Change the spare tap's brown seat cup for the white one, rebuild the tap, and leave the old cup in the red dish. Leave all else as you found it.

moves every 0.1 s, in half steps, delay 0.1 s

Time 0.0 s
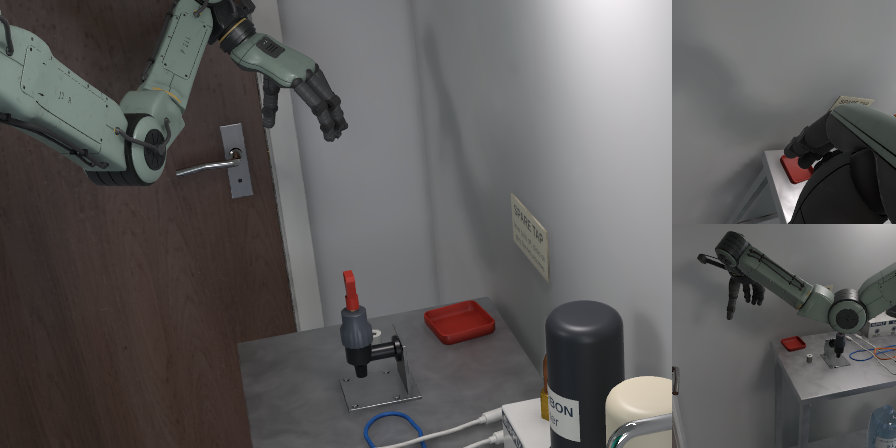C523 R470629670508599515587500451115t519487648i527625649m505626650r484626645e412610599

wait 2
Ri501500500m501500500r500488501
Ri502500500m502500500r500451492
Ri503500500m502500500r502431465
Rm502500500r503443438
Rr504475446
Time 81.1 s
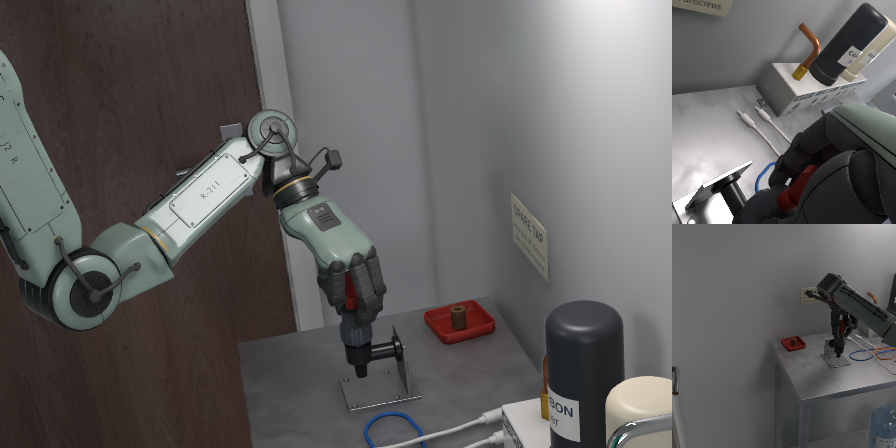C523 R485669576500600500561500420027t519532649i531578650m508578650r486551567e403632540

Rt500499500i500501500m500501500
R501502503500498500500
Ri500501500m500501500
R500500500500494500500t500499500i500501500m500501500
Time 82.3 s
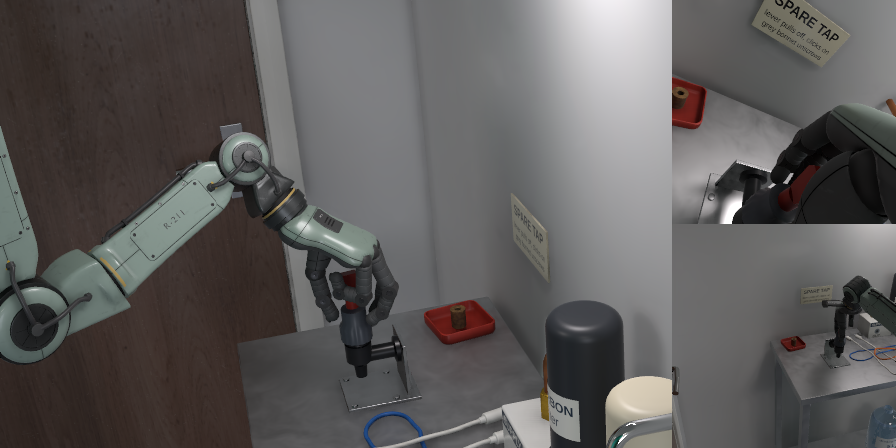C523 R485670576499600499599500486040t520526649i531585650m508586650r487548577e388634527

R501500498503440499500
R499500497503442499500
R499500497501442498500
R500500500500442500500
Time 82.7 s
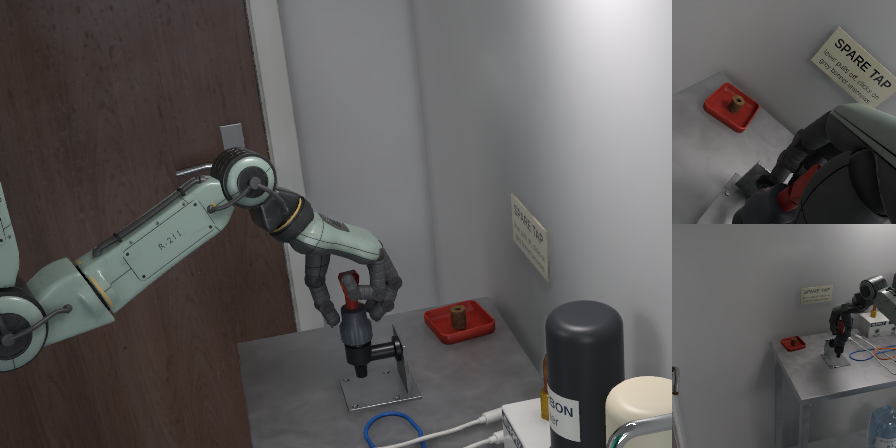C523 R485669576500600500595500532039t520527649i531585650m508585650r487548579e384634524

R502500501500442500500
R501500498500440500500
R499500497500438500500
R501498498500434500500
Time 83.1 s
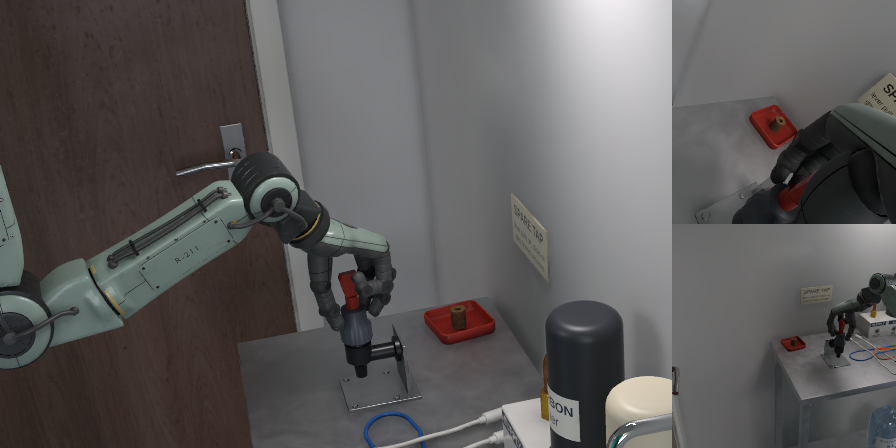C523 R485669576500600500571500570039t520527649i531585650m508585650r487548579e388634526

R501500498499430502500
R501500498499424502500
R502500501501418503500
R502500501499416502500t500503500i500498500m500497500
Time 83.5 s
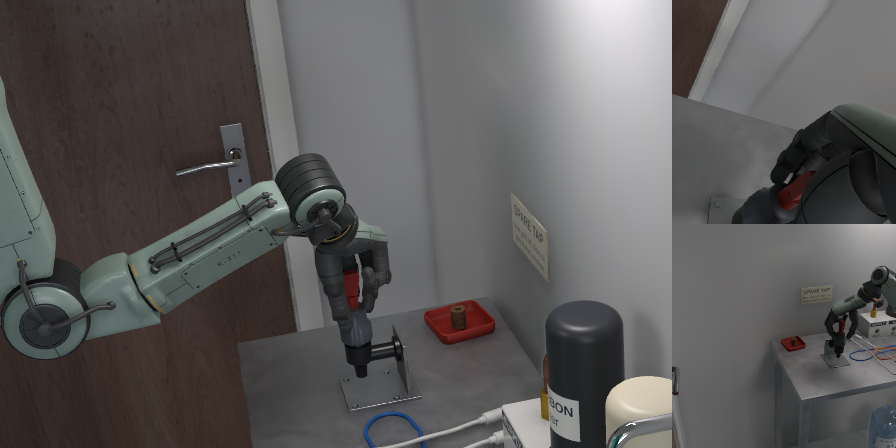C523 R485669576501600500526500597039t520527649i531585650m508585650r487548579e400633529

R500500500499424502500t500505500i500495500m500494500
R500500500499440502500t500505500i500495500
R500500500499466502500t500505500i500495500m500494500
Rt500501500i500498500m500494500
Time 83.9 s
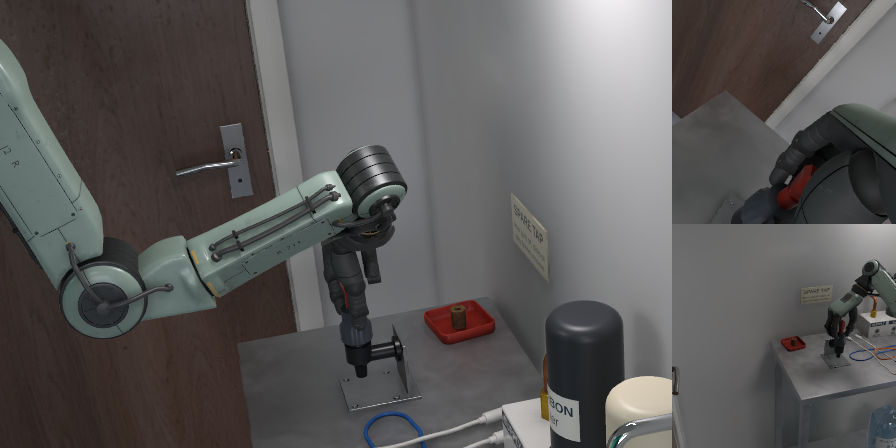C523 R486669576501600501471499596030t520531649i531581650m508580650r487548579e417630532

R498500499499500502500t500502499m500499499
Rt500509498i499496499m500497498r500500498
R501500498500502500500t501517496i499493498m500494497r500500496
R500500500500508500500t501520495i499491498m500491497
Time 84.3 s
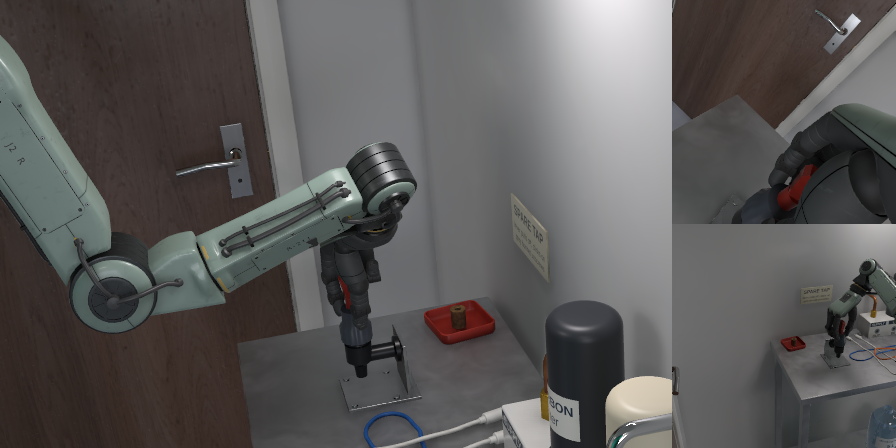C523 R485669576500600500466500594028t520532649i531580650m508579650r487548579e418629532

R500500500500532500500t501518495r500500497
R498500499500556500500t502519494i499490497m500490496r500500497
R497500501500574500500r500500497
R497500501500582500500r500501497
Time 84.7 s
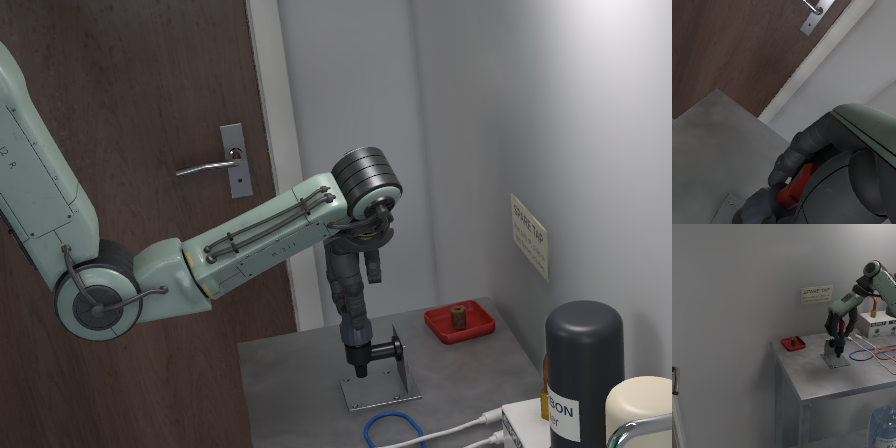C523 R486669576500600500488500599025t519534648i531579650m508579650r487549574e412631531

R497498501498582499500r500501497
R497498501498578499500
R498500499501572498500t503519495r500501497
R500498500501566498500
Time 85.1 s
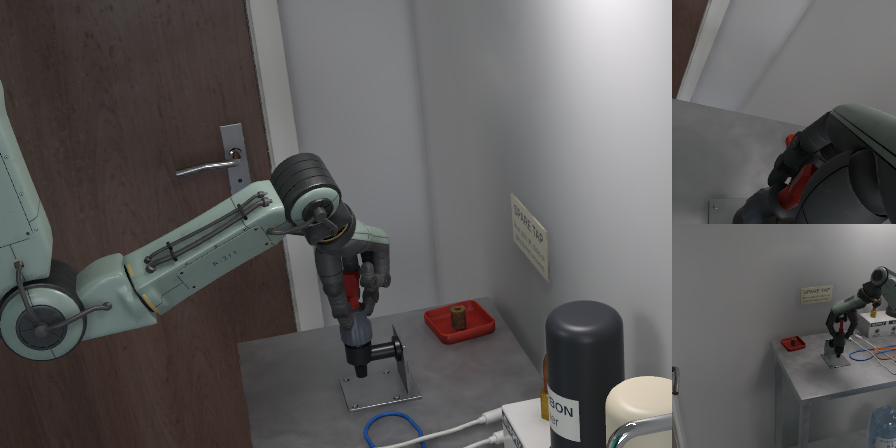C523 R485669576499600500547501588025t519534648i532578650m508578650r487549570e395634528

R499498502499562497500
R499498502499562497500i498491498r500502499
R499498502500560500500
R499500502500558500500
